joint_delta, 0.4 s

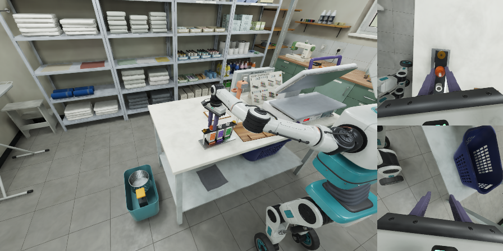R joints -43 18 23 130 -145 71 -72, 258 -360 728, 36 7 -93, 86 -41 30, 60. L joints 113 66 -116 64 -80 90 110, 482 557 992, 0 0 -100, 91 40 0, 31. Torso joints 377. Base. Camera -244 915 1610, 76 -21 -61, -25 -97 3

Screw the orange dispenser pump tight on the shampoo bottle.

R500500500501500500500500 L504499493498504499121498 B500500500
